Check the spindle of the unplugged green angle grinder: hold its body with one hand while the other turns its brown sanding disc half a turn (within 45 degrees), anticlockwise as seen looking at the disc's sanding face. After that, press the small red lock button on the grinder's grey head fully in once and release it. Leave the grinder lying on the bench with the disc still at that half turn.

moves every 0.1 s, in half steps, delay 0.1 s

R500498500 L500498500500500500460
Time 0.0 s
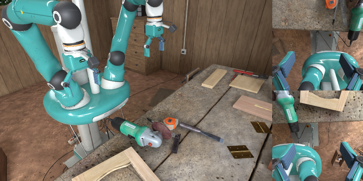C530 R459571379500600500432500427096e399515420 L524566452500600500432500427096e498514518

R507506506 L503510490497496503460
R517518515501500498500 L509528476496490507460
R527534522 L516550459493482510460
R536544527503498497500 L520564445490478514460
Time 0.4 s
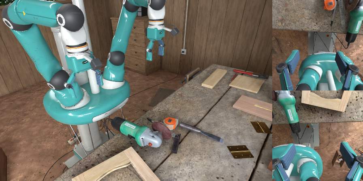C530 R461574381501600500432501427096e400515420 L525570448497600498436496424074e499515516

R541552532 L519570441487474517460
R542554535501498496500 L517570440485472517460
R542556535502498494500 L514568444485472517462
R542556535504498495500 L511564445486472519500
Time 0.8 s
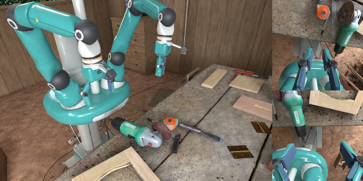C530 R470585388503600502433503426096e404516419 L529586435486598487453482414017e506519508

R541560532504498495500 L510560449486472519500
R541560532504498495500 L509558453485472517500
R537562531504498493500 L504554457485472517500
R535562531504498493500 L499550460487472517500
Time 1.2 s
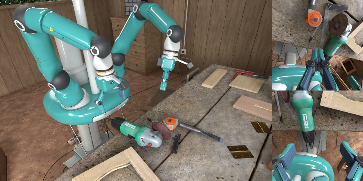C530 R479599395506600504434507425096e410517417 L531599425477594474474469409000e512524502

R532564526502496492500 L498548462487472517500
R531568523502496492500 L495544465484472518500
R526566520504496493500 L494540469484472518500
R518560516504498493500 L491536473487472517500
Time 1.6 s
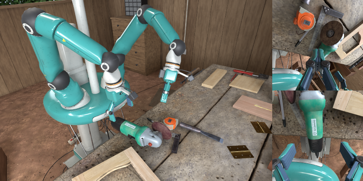C530 R486614400511599507436512424096e418520414 L531610417472587460498458409000e517528498

R510540509504498495500 L493526481490480512500
R503516503 L496510493495490505500
hold
hold
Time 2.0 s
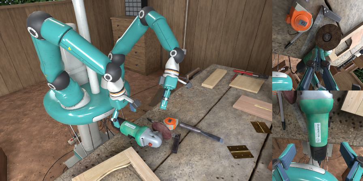C530 R488621402513599509438515423096e423522412 L530615413471583452512453413000e519531497

hold
hold
R499496502 L498496501
R498494501 L497494503
hold
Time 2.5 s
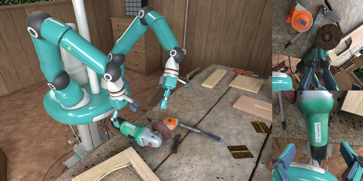C530 R488621402513599509438515423096e423522412 L530614413471583452512453413000e519530498

hold
R499498502
hold
R499502502 L498498499
R503524503499500498500 L497502495
R505548505499502496500 L494508492
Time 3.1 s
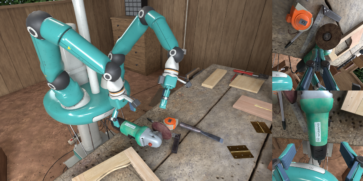C530 R488621402513599509438515423096e423522412 L529614414471583452512453413000e518530498

R507558506 L491512489
R509556507500500500478 L489514487
R507548506500500500500 L490516485499502502500
R505536504 L490516485
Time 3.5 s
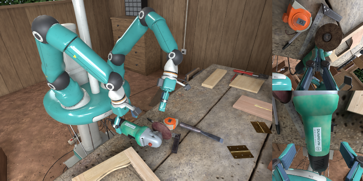C530 R489632403515599509438516423096e429526408 L528617411471583452512453413000e519531495

R501518502
L496500499
hold
R500496500500500500460
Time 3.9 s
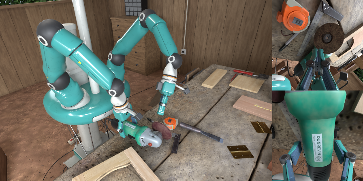C530 R490638404515598509437516424074e432528407 L527619409470582452512453413000e519533493

R500498500500500500460
R500498500500500500460
R499498502500500500460
R499498502500500500490
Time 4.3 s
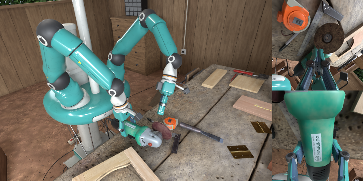C530 R490637403515599509437516424059e432528407 L527619409470582452512453413000e519533493

R499498502500500500490
R499496502502500499490 L500498500
R498496499508500492500 L497502497
R497496497516498486500 L494508492
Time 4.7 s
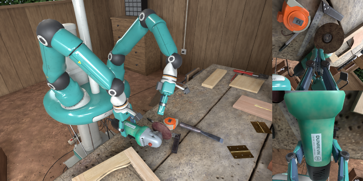C530 R490637403515598509437516424058e432528407 L527619409470582452512453413000e519533493

R495494496519498485500 L489510488
R495494495519498485500 L489512487
R495494495519500485500 L489514487
R495494495516500486500 L489514487
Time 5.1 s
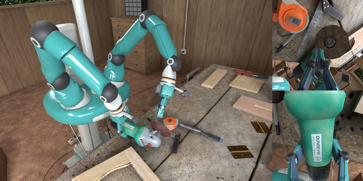C530 R489637403525595521441532426058e427529403 L525622407470582452512453412000e519534491

R497494495508500492500 L492508492
hold
hold
L493504494
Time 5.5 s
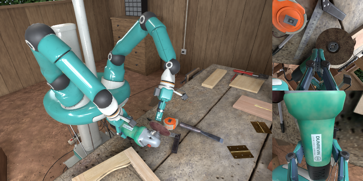C530 R489637402531591528444541428058e425530401 L524624405470582452512453413000e519536488

L487514486500498500500
L484518483
L483516485
L487510486
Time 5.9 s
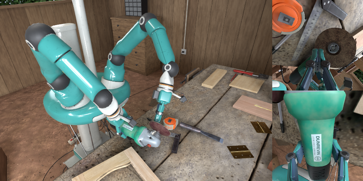C530 R489637402530591528444541428058e425530401 L522627403470582452512453413000e519537486

L489504488
L489488488501500498500
L487476488
L490468485
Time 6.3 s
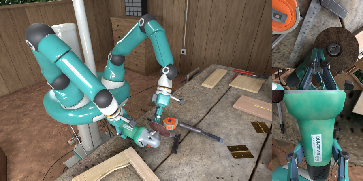C530 R489637402530591528442541429058e425530401 L520628400471582452512453413000e518538484

L495468482
L503472476
L510476474
L516482473
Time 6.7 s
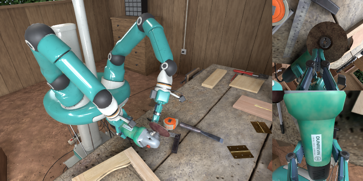C530 R489637402531591528442541430058e425530400 L520622396471583452512453412000e516537483

L520488474
L524496475
L525504478
L526510480
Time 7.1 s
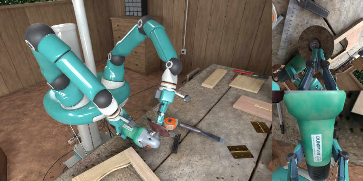C530 R489637402531591528442541430058e425530401 L524619391471583452512453412000e517540480

L525516484
L524522490
L520528495
L516530501
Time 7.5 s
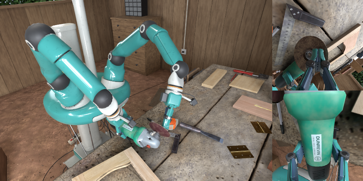C530 R489637402531591528442541430058e425530401 L530622388471583452512453413000e520545477

L511530505
L511514513
L513498520
R501496504493498504500 L515482529
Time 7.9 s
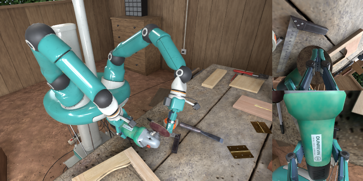C530 R489637402530591528442541429058e425530401 L533627389471583452512453412000e522548476

R502496507487500511500 L511476536
R504498507482500514500 L502470538
R504498507484500514500 L490470537
R504498507484500512500 L480472534
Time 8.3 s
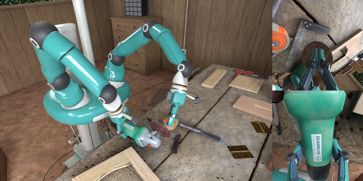C530 R489637402523595519440529426058e428529404 L535623396471583452512453413000e523544482

R502498507485500510500 L475476528
R501498504490500506500 L482484518
hold
L498496501
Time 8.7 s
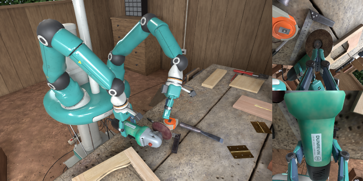C530 R490637403515599508437516424058e432528407 L531619402471583452512453413000e521537487

hold
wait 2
R499498502500500500525
hold
hold
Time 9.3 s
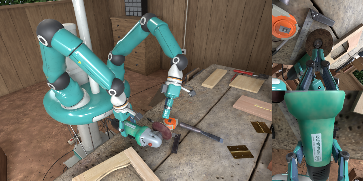C530 R490637403515599508437516424058e432528407 L531619402471583452512453412000e520537487

hold
hold
hold
R498492499500500500512 L501492504500500500540
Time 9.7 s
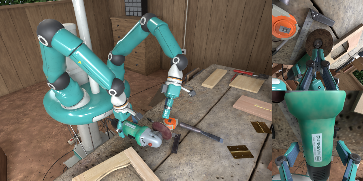C530 R490637404515599508437516424084e432528407 L531619402471583452512453412000e520537487

R501472496 L506476523500500500540
R505452489 L508458544500500500540
R521438477 L502444561500502500540
R539434465 L489440568501502498540
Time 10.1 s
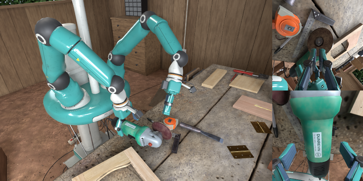C530 R491633402515599508437516424096e429527408 L532614406471583452512453413012e520534492

R556442456 L477444566501502498540
R565454454 L473452559500502500540
R572468452 L481470536502502501540
R574478452 L492488512502500501529
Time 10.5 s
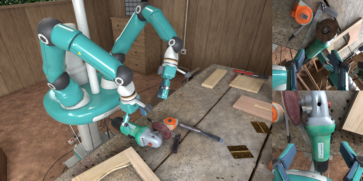C530 R501621394515599509437516424096e433528408 L529603420471583452511453413068e515525505

R570490459
R558498473
R533500486 L500498500
R509498496
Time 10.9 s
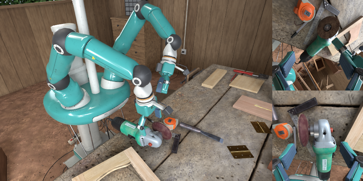C530 R516619385514599509437516424096e444537406 L528602421471583452511453412096e514524507

hold
hold
R502514501
R502530501
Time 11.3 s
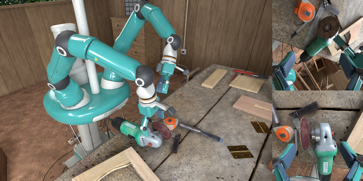C530 R517619385515599509437516424096e445538405 L528602421471583452511453412096e514524506

R502540501
R504540501
R503538503498502499500
R503534503
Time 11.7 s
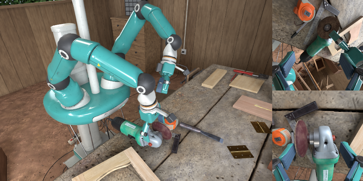C530 R518627385515599509437516424096e447541404 L528602421471583452511453412096e514524506

R501528502
R501520502
R502510501
hold
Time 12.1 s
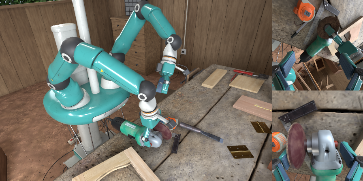C530 R519633385515599508437516424096e449543403 L528602421471583452511453412096e514524506

hold
R498496501500500500481
hold
hold
hold
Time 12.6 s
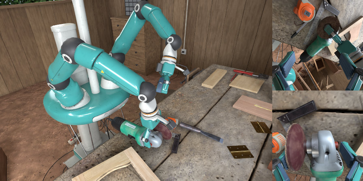C530 R519634385515599508437516424095e450544403 L528602421471583452511453412096e514524506

hold
hold
hold
hold
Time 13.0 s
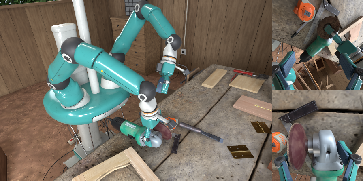C530 R519633386515598508437516424085e449544403 L528602421471583452511453412096e514524506

hold
hold
R499502498500500500511
hold
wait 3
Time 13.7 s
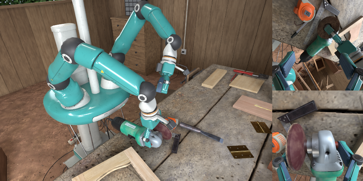C530 R519634385515598508437516424092e449544403 L528602421471583452511453412096e514524506

hold
R496486501
R494466498
R492444498
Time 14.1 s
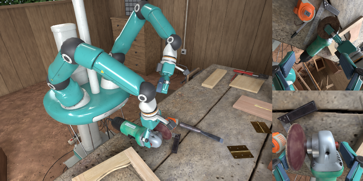C530 R519633385515599508437516424096e449543403 L528602421471583452511453412096e514524506

R491428495
R489418495
R489414495
R491412495
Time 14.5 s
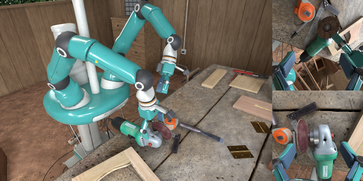C530 R517620384516598508437516424096e445538405 L528602421471583452511453412096e514524506

R493412496
R494430498
R498464501
hold
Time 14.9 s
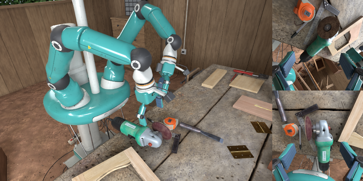C530 R515602383516598508437516424096e441533408 L528602421471583452511453412096e514524506

R500500500
hold
hold
hold
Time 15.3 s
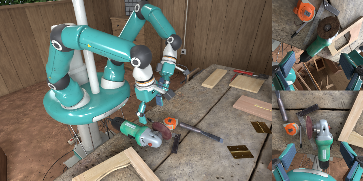C530 R515602383515598508437516424096e441533408 L528602421471583452511453412096e514524506

hold
hold
hold
hold
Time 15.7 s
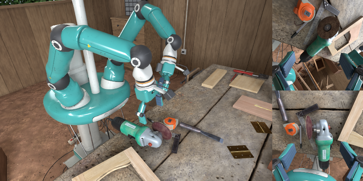C530 R515602383515598508437516424096e441533408 L528602421471583452511453412096e514524506

hold
hold
hold
hold
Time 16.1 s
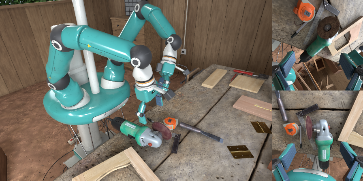C530 R515602383515598508437516424096e441533408 L528602421471583452511453412096e514524506

done
